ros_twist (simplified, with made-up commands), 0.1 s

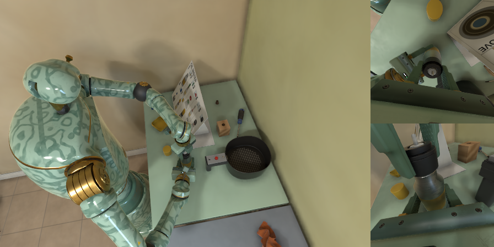R 417 -121 48, 50 81 -31, 85 -53 1, 55. L 415 -127 131, 0 0 -100, 95 32 0, 45. Base. Camera 276 -597 1071, 19 55 -82, 90 -42 -8

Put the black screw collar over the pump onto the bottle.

right_twist: {linear: {x: 0.000, y: 0.000, z: 0.000}, angular: {x: 0.00, y: 0.00, z: 0.00}}
right_gripper: {position: 0.045}
left_twist: {linear: {x: 0.006, y: 0.007, z: -0.001}, angular: {x: -0.05, y: -0.03, z: -1.96}}
left_gripper: {position: 0.039}
cmd_vel: {linear: {x: 0.000, y: 0.000}, angular: {z: 0.00}}
